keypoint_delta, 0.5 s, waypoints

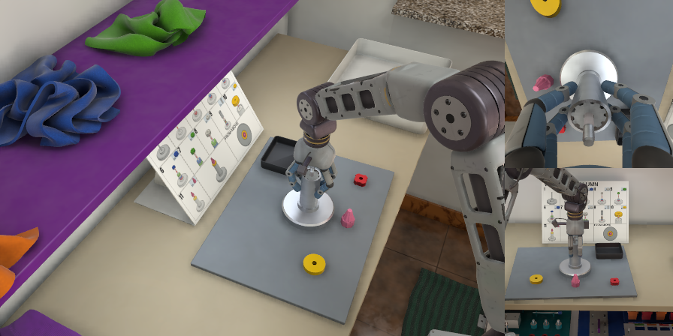R 140 875 816, 0 100 0, -91 0 42, 34, tips 18 -24 147, 18 26 147, -18 22 147, -18 -21 147. Base. Camera 1821, 0 71 71, 100 1 0

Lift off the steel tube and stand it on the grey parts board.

R500468500483501508518501492t500514495i500482494m500482493r500518493 B500500500
